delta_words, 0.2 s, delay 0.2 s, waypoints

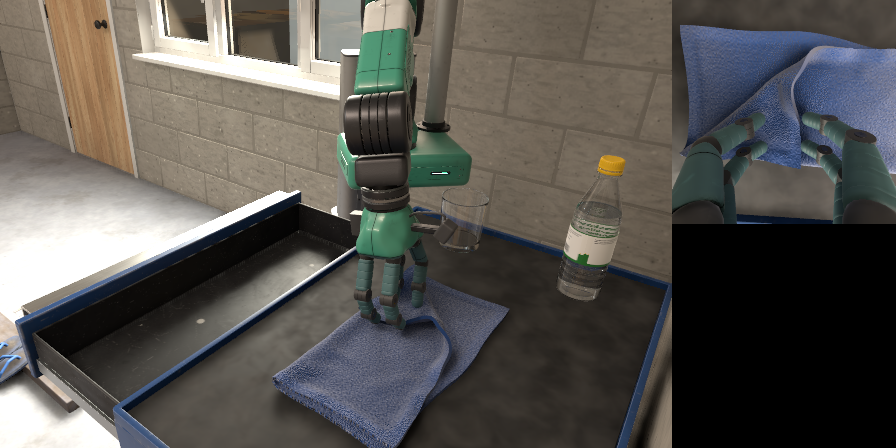R 91 419 580, 14 99 -9, -52 0 -85, 41, tips 19 -28 147, 18 28 146, -18 28 146, -18 -29 146. Camera 572, 1 45 89, 100 -2 0

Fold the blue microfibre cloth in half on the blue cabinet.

R right 0 close 15t500509500i500493500m500493500r500507500
